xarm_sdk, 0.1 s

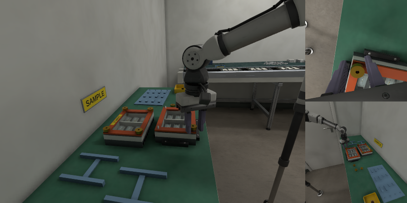R 739 123 69, 0 1 -100, 98 22 0, 33. Base. Camera 868 574 346, 0 -93 -36, -100 2 -6
arm.set_servo_cartesian([738.6, 122.6, 69.2, 179.8, -0.3, 102.5])
arm.set_gripper_position(256)
base.move(0.0, 0.0, 0.0)

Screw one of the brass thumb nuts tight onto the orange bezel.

arm.set_servo_cartesian([735.5, 136.2, 71.2, 179.6, -0.3, 102.6])
arm.set_gripper_position(1)
base.move(0.1, 0.0, 0.0)
